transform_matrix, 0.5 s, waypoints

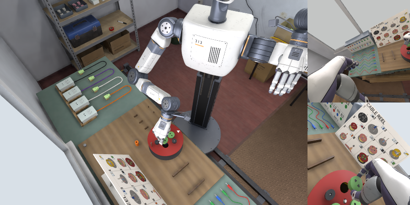R 484 -68 160, 0 0 -100, 100 -6 0, 22, tips 15 21 124, 15 71 125, 7 45 62, -10 43 56, -22 42 51. L 250 301 568, 0 0 -100, -100 0 0, 96, tips 15 12 123, 21 -106 124, 4 -106 125, -13 -107 122, -28 -104 102. Base. Camera 908 164 1177, -49 -32 -81, -46 89 -7
right matrix: 0.058 0.998 0.002 0.484 0.998 -0.058 -0.002 -0.068 -0.001 0.002 -1.000 0.160; gripper: 0.022; thumb: 0.015 0.021 0.124; index: 0.015 0.071 0.125; middle: 0.007 0.045 0.062; ring: -0.010 0.043 0.056; little: -0.022 0.042 0.051
left matrix: 0.000 -1.000 0.000 0.250 -1.000 0.000 0.000 0.301 0.000 0.000 -1.000 0.568; gripper: 0.096; thumb: 0.015 0.012 0.123; index: 0.021 -0.106 0.124; middle: 0.004 -0.106 0.125; ring: -0.013 -0.107 0.122; little: -0.028 -0.104 0.102
base: 0.000 0.000 0.000

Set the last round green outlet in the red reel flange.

right matrix: 0.057 0.998 0.002 0.482 0.998 -0.057 0.002 -0.063 0.002 0.001 -1.000 0.123; gripper: 0.007; thumb: 0.016 0.038 0.120; index: 0.017 0.054 0.121; little: -0.021 0.041 0.051
left matrix: 0.000 -1.000 0.000 0.250 -1.000 0.000 0.000 0.300 0.000 0.000 -1.000 0.568
